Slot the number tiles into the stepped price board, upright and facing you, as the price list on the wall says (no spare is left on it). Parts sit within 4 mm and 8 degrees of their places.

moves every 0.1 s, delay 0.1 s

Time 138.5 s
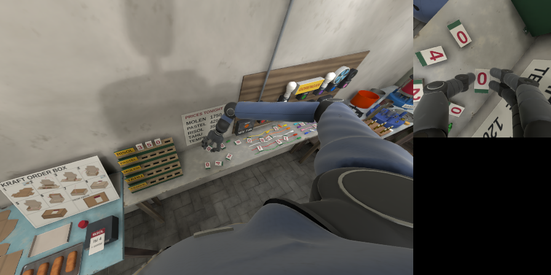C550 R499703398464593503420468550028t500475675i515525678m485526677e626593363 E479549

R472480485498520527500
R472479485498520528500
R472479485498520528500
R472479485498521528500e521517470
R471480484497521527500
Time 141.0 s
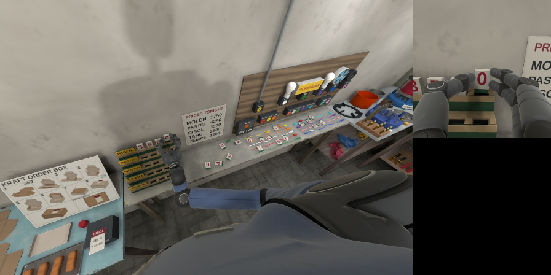C550 R437659383463494593592505538028t500475675i515525678m485525677e575683302 E479549

R498499499
hold
hold
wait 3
R500500499
R500502500
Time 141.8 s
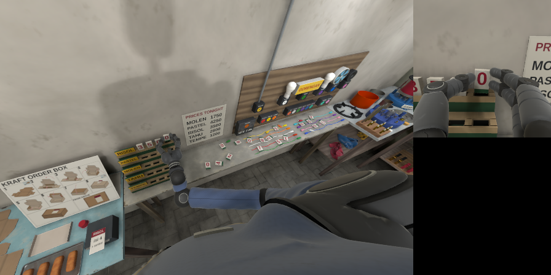C550 R437659383463494593592505538028t500475675i515525678m485525677e574683303 E479549

R500503500
R500503499
R500503499
R499502499
R499501499t500514496i500489496e501498504
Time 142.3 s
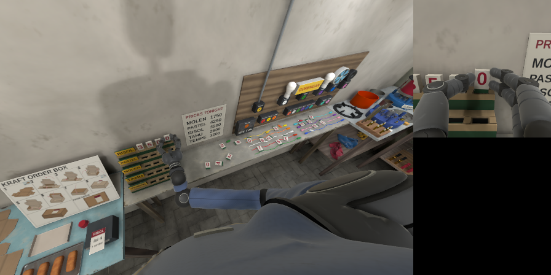C550 R437661384463494593592505538028t500474675i515525678m485525677e575683302 E479549

R500501499
R500502499
R499503498
R499504499
R500504499t500513496
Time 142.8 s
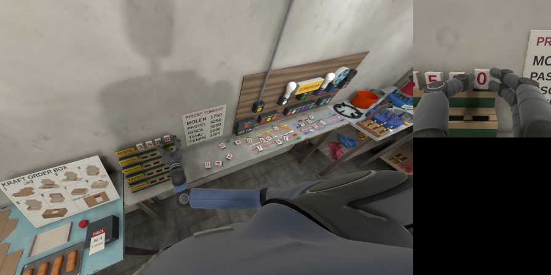C550 R437663384462494592592505538028t500474676i515525677m485525677e575682303 E479549

R500503499t500506498i500495499m500496499
Rt500499500i500501500m500501500
Rt500498500i500502500m500502500
Rm500502500
hold
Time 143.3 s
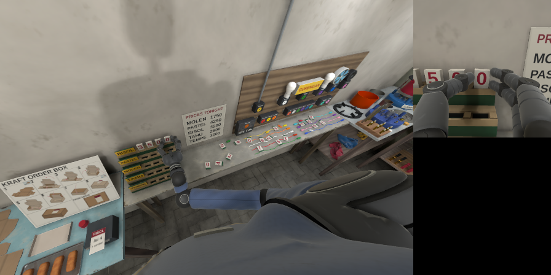C550 R437664384462494592592505538031t500472676i515526678m485526677e575682302 E479549

hold
Rm500502500
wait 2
R500499496
R502499493m500503501
R505499489500499499500
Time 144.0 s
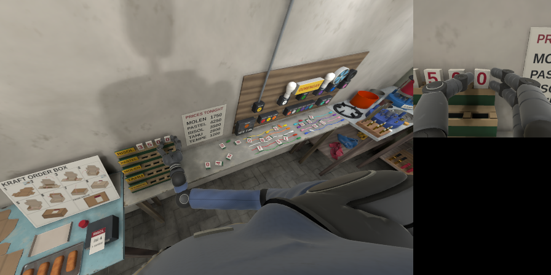C550 R437664384463494593592504538032t500472676i515527677m485527677e575683302 E479549

R507499486502498498500t500497500i500503500m500505500
R512501485506495494500m500504500e530490508
R516504487510491489500t500496500i500504500m500502500e546482514
R520507491513488485500e561478506
R522509493515485483500e568472503
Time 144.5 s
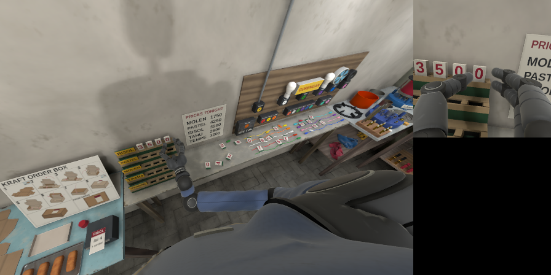C550 R442665378455491589589493544039t500469676i515530677m485532677e588679303 E479549

R522510495517483481500t500499500e570461517
R521510497518482480500e565451532
R521511499518482480500e560445537
R521511499517481480500
R522511499518481480500
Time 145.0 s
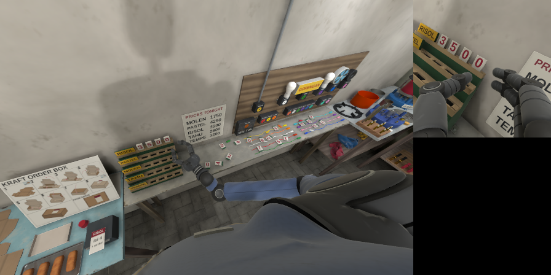C550 R453671375429487569565450558042t500467676i515531678m485531678e619659313 E479549

R522511499518481479500
R522510499518480479500
R521510500518480479500
R521511500517480480500
R521511500517480480500e522446523
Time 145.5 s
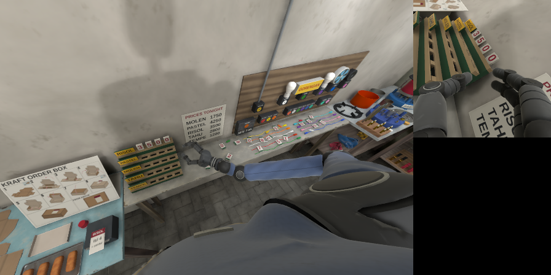C550 R464678374408500539521416550042t500467676i515531678m485531678e640630327 E479549

R522510500517479480500
R521510501517479480500
R521510501517479480500
R521510500517479480500
R521510500517478480500
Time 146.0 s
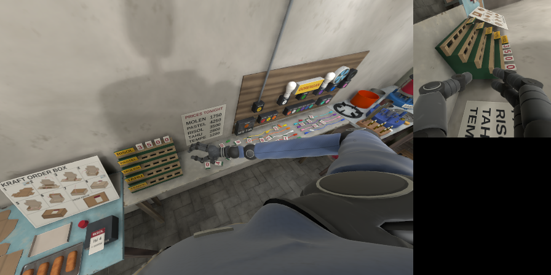C550 R475685373404526509476405520042t500467676i515531678m485531678e648607336 E479549

R521510501517478480500
R521510502517478481500
R521510502516478481500
R520510501516477480500e486480524
R519510501516477480500e482482526
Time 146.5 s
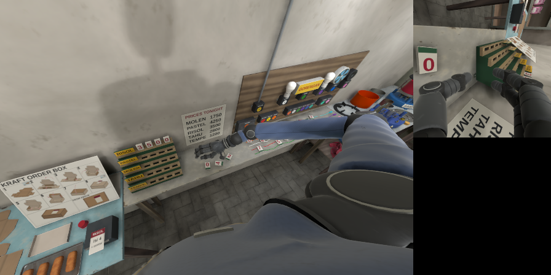C550 R487692374419557488446419477042t500467676i515531678m485531678e647594345 E479549

R520510501516477481500e480485525
R520510501515476481500
R520510501515476481500
R520511501515476481500
R520510501515476481500
